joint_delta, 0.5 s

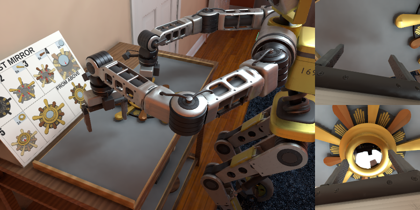R joints 87 -21 -89 46 -96 87 47, 465 161 847, 5 2 -100, 33 -94 0, 96. L joints 78 62 -71 80 -97 98 -19, 485 411 875, 0 0 -100, -59 -81 0, 110. Torso joints 319. Base. Camera 63 972 1457, 32 -73 -60, -91 -41 1

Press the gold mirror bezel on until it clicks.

R558584540642535560557514 L500500500500500500501500 B500500500
